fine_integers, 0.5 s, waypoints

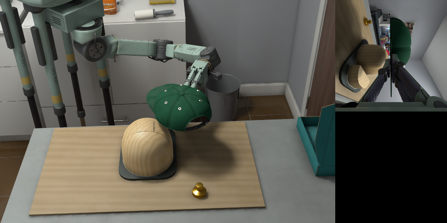R 749 7 983, 32 -95 -1, 0 -1 100, 2. Base. Camera 1599 -1024 1898, -54 59 -60, 75 66 -4
74912,726,98279,15660,2546,2498,170,0,0,0

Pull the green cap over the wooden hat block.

74351,-7740,97279,15703,-660,-639,43,-1,-19,3
